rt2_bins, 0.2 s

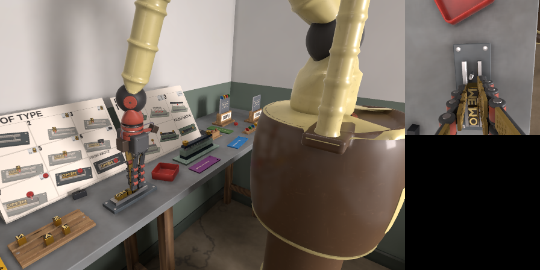R 478 319 907, 9 0 -100, -100 -2 -9, 16. Base. Camera -107 710 1332, 57 -73 -36, -78 -62 2

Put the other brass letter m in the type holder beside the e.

0 128 128 125 128 128 128 235 128 128 128
